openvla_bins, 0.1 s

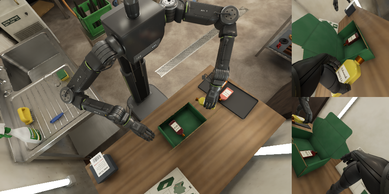R 4 197 766, 38 54 75, 77 26 -58, 81, tips 13 -11 103, 18 89 104, 4 90 105, -11 90 102, -24 88 86. L 387 36 859, 23 46 86, 44 -83 33, 47, tips 13 -8 104, 18 -67 105, 4 -67 105, -10 -68 102, -23 -63 91. Base. Camera 945, -10 -42 -90

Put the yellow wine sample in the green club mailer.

128 128 128 128 128 128 255 128 128 128 128 128 128 128 128 128 128 128 128 128 128 128 114 140 124 130 134 142 101 128 128 128 128 128 128 128 128 128 128 128 128 128 128 128 128 128 128
